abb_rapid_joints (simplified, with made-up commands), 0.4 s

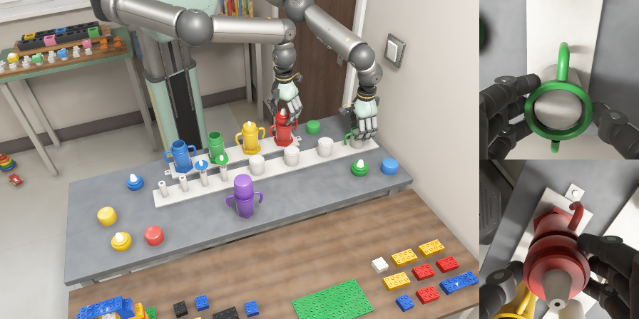R joints 87 -13 -106 67 -75 1 158, 499 128 129, 3 -2 -100, 97 22 3, 55, tips 0 -39 144, 23 25 146, 0 34 147, -23 26 146. L joints 79 10 -126 17 -66 31 87, 693 313 72, -1 0 -100, -93 36 1, 53, tips 0 36 144, 23 -25 146, 0 -35 147, -23 -28 146. Torso joints 824. Base. Camera 1294 -616 933, -61 41 -68, 61 79 -7
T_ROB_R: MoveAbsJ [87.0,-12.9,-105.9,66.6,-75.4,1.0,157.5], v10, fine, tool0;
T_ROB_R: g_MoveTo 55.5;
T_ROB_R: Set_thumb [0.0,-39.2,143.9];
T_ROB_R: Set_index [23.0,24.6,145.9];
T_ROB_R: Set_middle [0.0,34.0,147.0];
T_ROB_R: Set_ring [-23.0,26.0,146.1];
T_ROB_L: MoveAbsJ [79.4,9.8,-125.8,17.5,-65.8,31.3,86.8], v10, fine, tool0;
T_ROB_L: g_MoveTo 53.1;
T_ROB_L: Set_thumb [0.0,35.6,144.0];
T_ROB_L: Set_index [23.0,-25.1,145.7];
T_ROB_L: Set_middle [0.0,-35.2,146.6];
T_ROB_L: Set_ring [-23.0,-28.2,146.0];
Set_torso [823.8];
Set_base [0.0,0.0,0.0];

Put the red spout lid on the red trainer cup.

T_ROB_R: MoveAbsJ [92.1,-12.9,-112.2,70.2,-68.9,8.1,125.1], v80, fine, tool0;
T_ROB_R: g_MoveTo 75.2;
T_ROB_R: Set_thumb [0.0,-49.6,145.0];
T_ROB_R: Set_index [23.0,42.2,147.0];
T_ROB_R: Set_middle [0.0,43.5,147.1];
T_ROB_R: Set_ring [-23.0,44.1,147.1];
T_ROB_L: MoveAbsJ [79.7,10.1,-124.6,17.7,-66.6,30.3,86.1], v20, fine, tool0;
T_ROB_L: g_MoveTo 38.7;
T_ROB_L: Set_thumb [0.0,-11.1,122.2];
T_ROB_L: Set_index [23.0,-2.8,138.4];
T_ROB_L: Set_middle [0.0,-0.5,136.4];
T_ROB_L: Set_ring [-23.0,0.6,135.1];
Set_torso [821.1];
